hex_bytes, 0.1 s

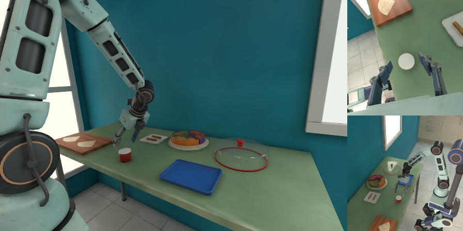R -230 261 679, -45 81 38, 66 1 76, 80. Base. Camera 359, -1 22 98, 100 5 0

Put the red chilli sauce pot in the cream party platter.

7F47FB8278008008006B4800800800
